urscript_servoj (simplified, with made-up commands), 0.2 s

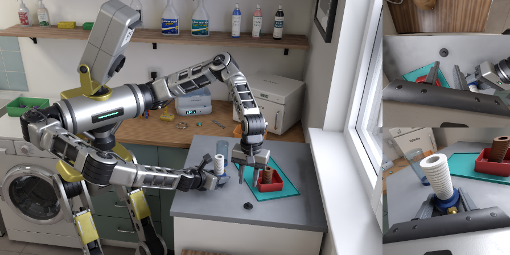R joints 82 -14 -116 68 4 18 -100, 342 310 22, -20 90 -39, 98 22 0, 58. L joints -54 144 37 81 126 -70 146, 513 290 105, -1 0 -100, -85 -52 1, 33. Torso joints 348. Base. Camera 1247 -472 851, -72 52 -46, 59 81 0
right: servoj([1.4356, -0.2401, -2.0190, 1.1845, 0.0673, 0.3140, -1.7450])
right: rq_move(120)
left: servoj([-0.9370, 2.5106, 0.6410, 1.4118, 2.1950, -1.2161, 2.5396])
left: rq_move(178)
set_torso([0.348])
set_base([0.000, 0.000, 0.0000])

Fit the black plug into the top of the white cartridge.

right: servoj([1.4357, -0.2413, -2.0193, 1.1827, 0.0674, 0.3164, -1.7449])
right: rq_move(151)
left: servoj([-1.0193, 2.5344, 0.6394, 1.3704, 2.1830, -1.1513, 2.5323])
set_base([0.000, 0.000, -0.0003])
